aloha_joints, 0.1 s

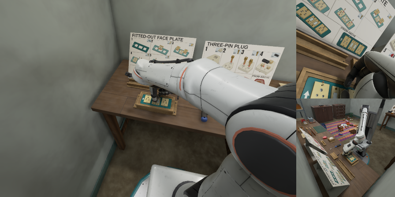R joints -37 2 118 -60 63 66, 515 205 47, -7 -8 -99, 92 -40 -3, 0, tips 24 50 154, 26 81 156, 9 62 99, -14 58 88, -31 56 79. Torso joints 342. Base. Camera 18 173 605, 65 13 -75, 20 -98 0
[-0.650, 0.039, 2.055, -1.040, 1.104, 1.143, 0.00, 0.024, 0.050, 0.154, 0.026, 0.081, 0.156, 0.009, 0.062, 0.099, -0.014, 0.058, 0.088, -0.031, 0.056, 0.079, 0.342, 0.000, 0.000, 0.000]

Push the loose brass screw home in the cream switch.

[-0.658, -0.015, 2.118, -1.042, 1.040, 1.224, 0.02, 0.024, 0.049, 0.155, 0.025, 0.084, 0.157, 0.009, 0.062, 0.102, -0.014, 0.057, 0.091, -0.030, 0.055, 0.083, 0.342, 0.000, 0.000, 0.000]
